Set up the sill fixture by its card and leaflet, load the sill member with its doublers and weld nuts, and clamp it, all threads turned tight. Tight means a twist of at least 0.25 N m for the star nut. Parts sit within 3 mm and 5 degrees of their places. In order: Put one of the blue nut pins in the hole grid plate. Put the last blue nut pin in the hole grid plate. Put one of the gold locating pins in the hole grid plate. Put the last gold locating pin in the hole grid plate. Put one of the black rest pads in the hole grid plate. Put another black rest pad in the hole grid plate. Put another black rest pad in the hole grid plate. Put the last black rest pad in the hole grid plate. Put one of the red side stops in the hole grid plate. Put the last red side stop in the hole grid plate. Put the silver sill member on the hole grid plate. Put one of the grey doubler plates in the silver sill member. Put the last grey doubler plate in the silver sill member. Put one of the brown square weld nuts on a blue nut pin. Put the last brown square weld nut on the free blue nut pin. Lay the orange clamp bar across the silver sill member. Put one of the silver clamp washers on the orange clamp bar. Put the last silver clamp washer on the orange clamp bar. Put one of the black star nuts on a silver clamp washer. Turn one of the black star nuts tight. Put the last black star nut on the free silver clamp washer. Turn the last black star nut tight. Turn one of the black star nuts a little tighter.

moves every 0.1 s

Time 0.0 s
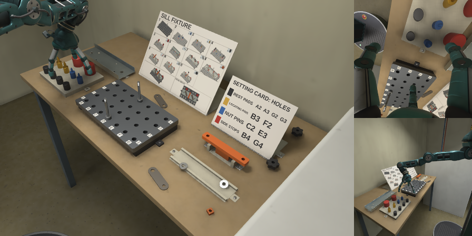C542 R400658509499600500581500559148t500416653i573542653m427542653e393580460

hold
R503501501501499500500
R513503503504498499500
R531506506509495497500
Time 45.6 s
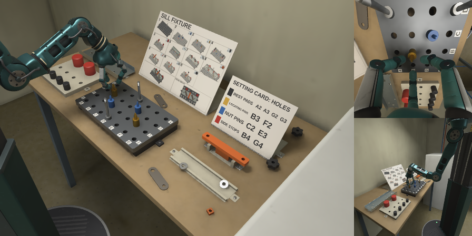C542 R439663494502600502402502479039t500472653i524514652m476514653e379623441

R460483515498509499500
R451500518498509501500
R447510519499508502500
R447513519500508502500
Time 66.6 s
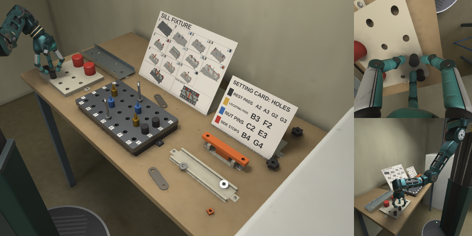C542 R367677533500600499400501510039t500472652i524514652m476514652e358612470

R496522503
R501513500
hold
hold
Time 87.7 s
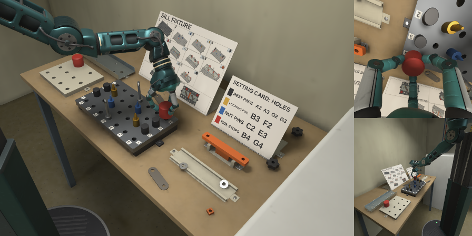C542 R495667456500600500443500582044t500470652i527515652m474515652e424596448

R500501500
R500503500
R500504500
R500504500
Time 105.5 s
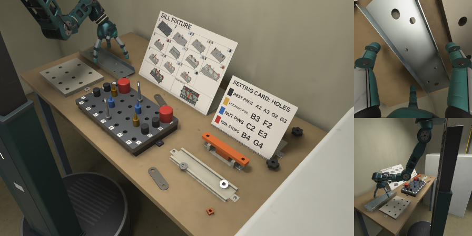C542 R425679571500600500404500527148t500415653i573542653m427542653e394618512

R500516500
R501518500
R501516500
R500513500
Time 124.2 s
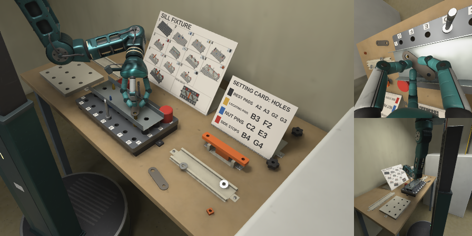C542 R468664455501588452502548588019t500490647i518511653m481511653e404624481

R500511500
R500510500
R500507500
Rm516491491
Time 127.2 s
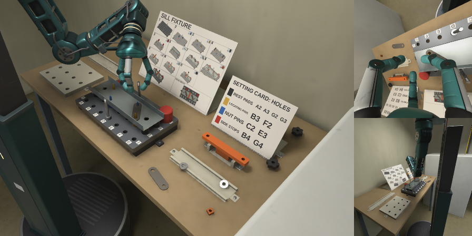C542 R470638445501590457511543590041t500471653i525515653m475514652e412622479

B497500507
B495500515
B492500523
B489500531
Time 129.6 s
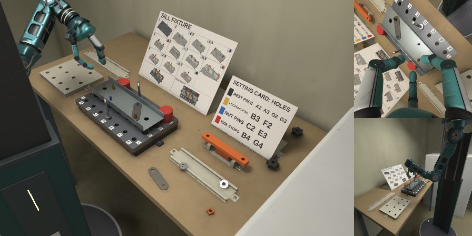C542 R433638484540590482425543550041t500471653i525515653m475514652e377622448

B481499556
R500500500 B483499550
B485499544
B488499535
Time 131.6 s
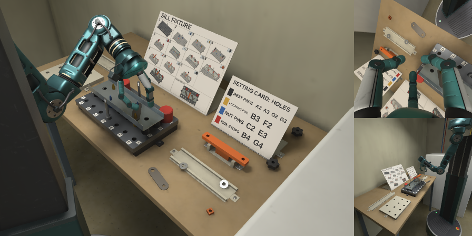C542 R480638426534590473439543567041t500471653i525515653m475514652e416622404

B443506415
R499500499 B445506418
B447506422
B450505429
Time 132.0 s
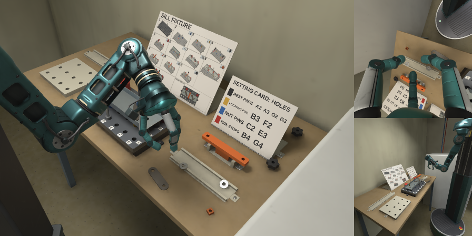C542 R500638378525590465460543581041t500471653i525515653m475514652e431622378

B454504438
B460504444
R499500502 B466503452
R499500503 B472503462
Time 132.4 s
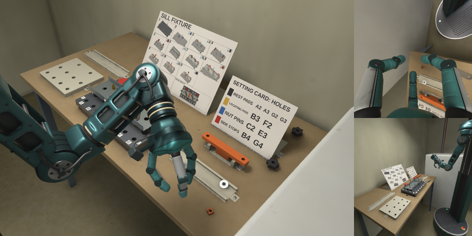C542 R505638347519590462473542587041t500471653i525515653m475514652e438622357

B478502472
B485502482
B493502491
R500501503
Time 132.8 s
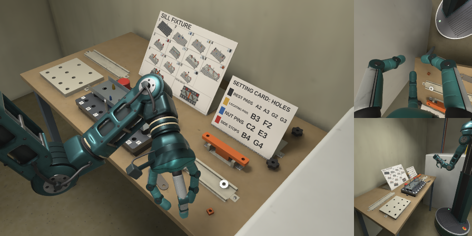C542 R506637338518590461477542588041t500471653i525515653m475514652e439622349

hold
hold
R500500500
hold
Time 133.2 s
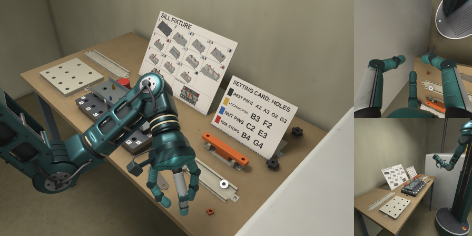C542 R506638339517590460477543587041t500471653i525515653m475514652e439622349

hold
hold
hold
R502513504507504496500 B500500500
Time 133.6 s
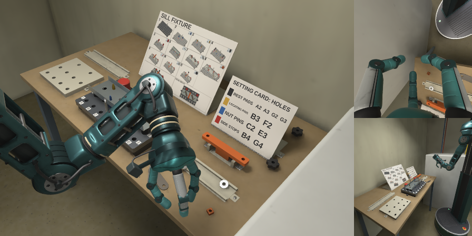C542 R506638339518590461478542588041t500471653i525515653m475514652e439622349

R504526507515509491500
R505537510521513487500
R504542513524516486500
R503542516526519486500
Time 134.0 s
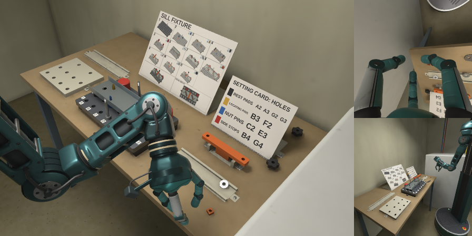C542 R508654344529595485503515599041t500471653i525515653m475515652e436623346

R502540518526522488500
R501537520525524490500
R500534521524526492500
R499530522523527495500
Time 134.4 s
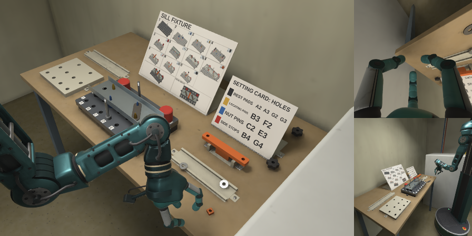C542 R509669354541591506537478590041t500471653i525515653m475515652e432624343

R498527523522528497500
R497523524521529499500
R496521525520530502500
R495517526519530504500
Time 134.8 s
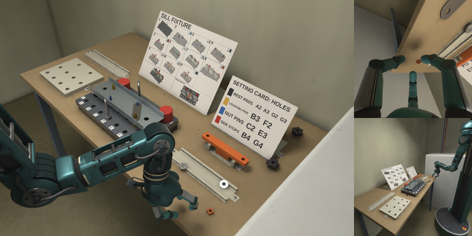C542 R507678364545588514570456557041t500471653i525515653m475515652e432624343

R495514525517530506500
R494511525516530509500
R494509525515530512500
R493506524514530514500
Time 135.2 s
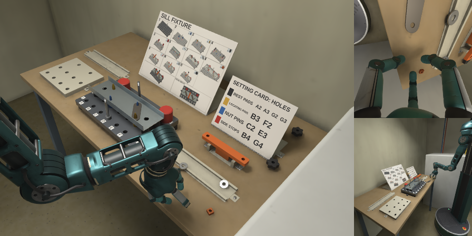C542 R504683375538591514591460511041t500471653i525515653m475515652e436623345

R493504522513529516500
R492502521512528519500
R491500520511527521500
R490497518510526523500
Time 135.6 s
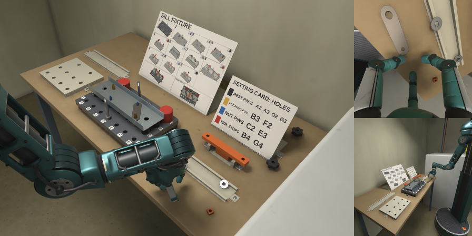C542 R500683384518597518594488468041t500471653i525515653m475515652e443621346

R490496516510524524500
R490495515510523525500
R489496514509523525500
R489497514508523526500
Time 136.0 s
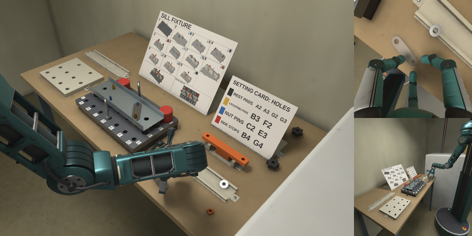C542 R495681390491595529575525439041t500471653i525515653m475515652e450619346

R489500513508522525500
R492502510507519521500
R494504507505515516500
R497503504503508509500
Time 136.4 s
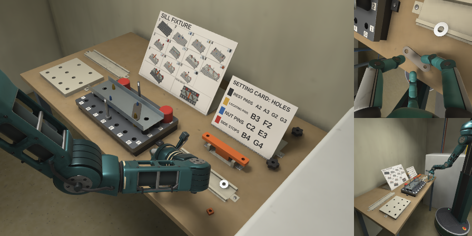C542 R491681394473587541547549427041t500471653i525515653m475515652e454617345

hold
hold
R500501500500500499500
hold
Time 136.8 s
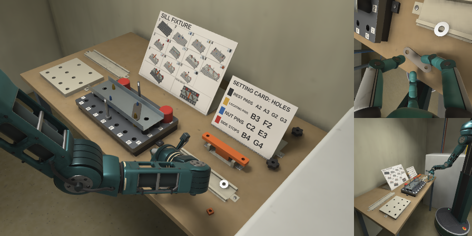C542 R491682395473587542547550427041t500471653i525515653m475515652e455616345

hold
R499505503
R497509505
R497511506
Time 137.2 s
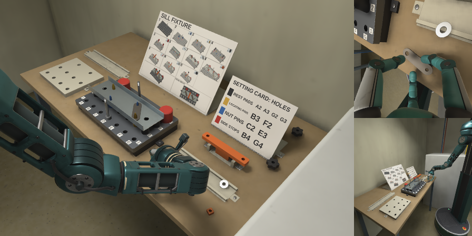C542 R491684396473587542547550427041t500471653i525515653m475515652e455616346

R497512506
R497510505
R498507503t500504500i497499500m502499500
R499504502t500509499i493496500m507496500
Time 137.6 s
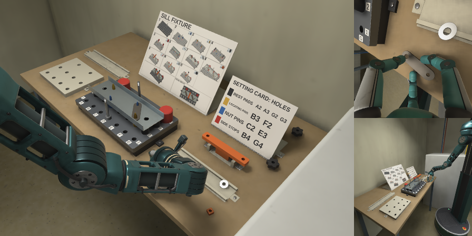C542 R490687398473587542547550427038t500473653i523514652m476514652e457615347

R499504501500501500500t500513500i491495501m509495501
Rt500505500i491495501m509495501
Rt500505500i496498500m504498500
Rt500501500m502499499
Rt500505498i493496496m507496496
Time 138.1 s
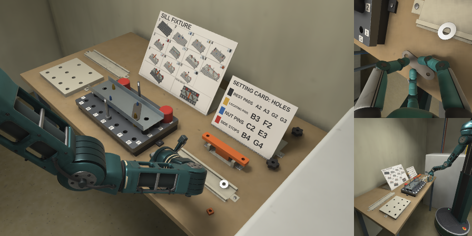C542 R490687398474587542546550427024t500483653i518511653m481511653e456615347

Rt500509496i487493493m513493494
Rt500512494i482490490m518490491
Rm518490490
hold
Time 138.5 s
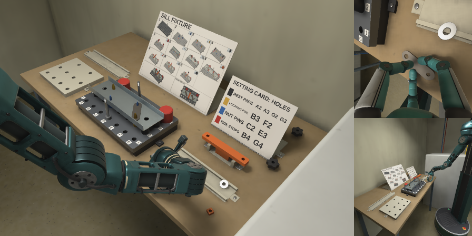C542 R490687398474587542546550426016t500494647i518510653m481511653e456615347

R498502501t500501499
R498495502
R498485504
R496474510500503500500
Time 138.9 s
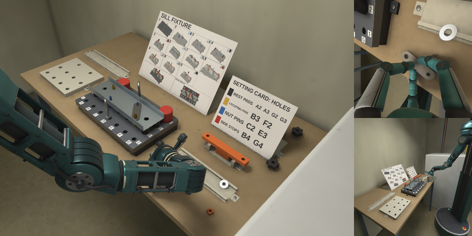C542 R490686398474587542546549426015t500495646i518510653m481511653e454617347

R491467518499506501500
R486463527499508501500
R483461533500508501500
R480463537500509501500
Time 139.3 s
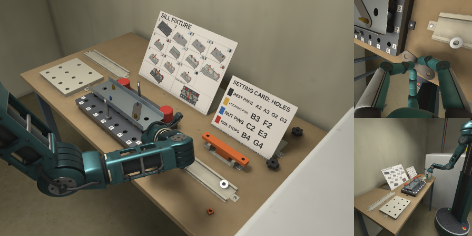C542 R485670409477587543538549421015t500495646i518510653m481511653e443621347

R479465539500510501500
R477473542499510500500
R476481545499509500500
R474489548499509500500
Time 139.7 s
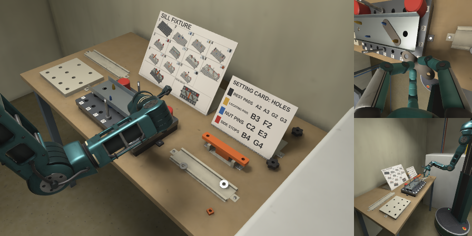C542 R475658426483588544527547416015t500495646i518510653m481511653e436623350

R473493549499509499500
R473496549499509499500
R473497549500509499500
R473499548501509499500
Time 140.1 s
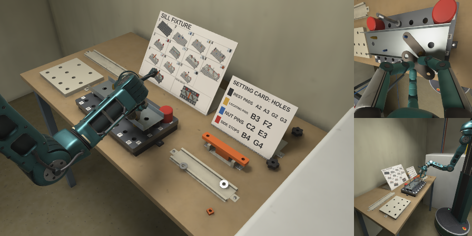C542 R466655444488589544517545413015t500495646i518510653m481511653e432622356

R472500548501508499500
R472501548502508499500
R472502549502508499500
R472505548502507499500
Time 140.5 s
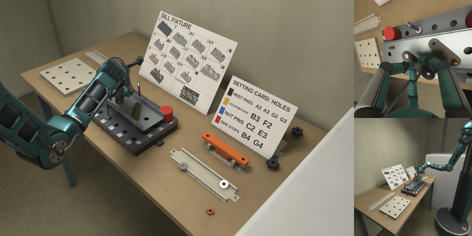C542 R452655467494588546506547412015t500495646i518510653m481511653e429620365

R473507546503506499500
R478512537503506499500
R485515525502505499500
R493511512
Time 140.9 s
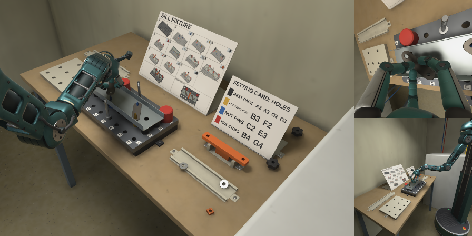C542 R443659483499587549499549413015t500495646i518510653m481511653e426616375

hold
hold
R501501499
hold
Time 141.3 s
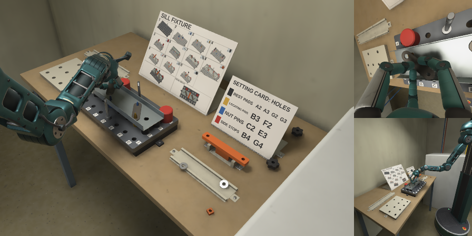C542 R443660484500587550499550413015t500495646i518510653m481511653e426616376

hold
hold
hold
hold
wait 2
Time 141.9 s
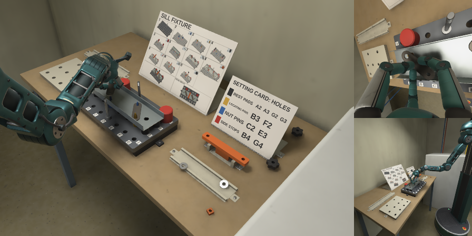C542 R443661484500587549499549413015t500495646i518510653m481511653e426616376

hold
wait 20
R500500501499501501500
R500500501498502502500
R500504501498501502500
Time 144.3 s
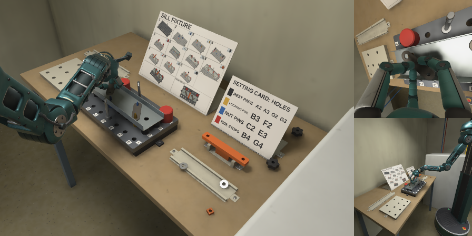C542 R443661484499588548497548412015t500495646i518510653m481511653e426615377

R500509500
R500512499
R500511499
R500512499
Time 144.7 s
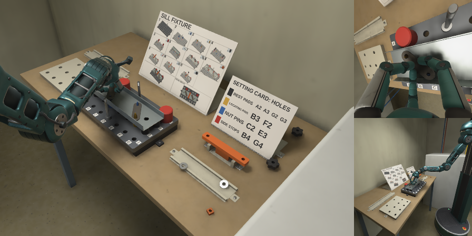C542 R443665484498588547497547412015t500495646i518510653m481511653e427615378

R500511500
R500508500
Rt500499501m518490491
Rt500495502i487493493m513493493
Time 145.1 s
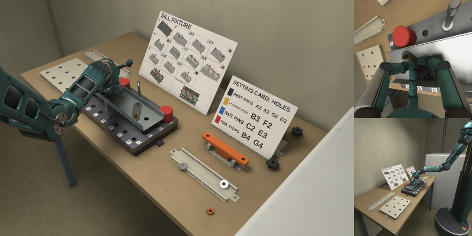C542 R443667484498588548496547412016t500495647i518510653m481511653e427615378

Rt500486504i497498497m504498497
R500500499t500481505i504502499m497502499
R500499498t500484504i505503500m496502500
R500497497i505503500m495503500
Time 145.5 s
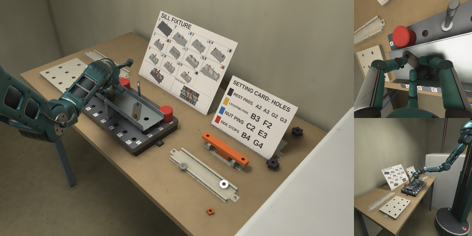C542 R443667484498588547496547412031t500476652i521512652m480512652e427615378

R499496496m495503501
R499497497i501501500
R499499499m496503501
hold
Rm496502501
